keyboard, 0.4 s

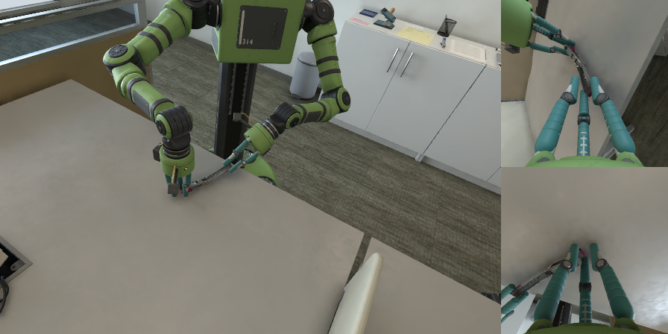R -110 635 548, 2 100 1, -81 2 -59, 21. L 18 607 640, -70 51 -50, -30 43 85, 21. Camera 647, 9 69 72, 99 -13 0

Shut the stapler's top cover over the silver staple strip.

R> x7 L> a9 r18 s7 i10 l13 x3
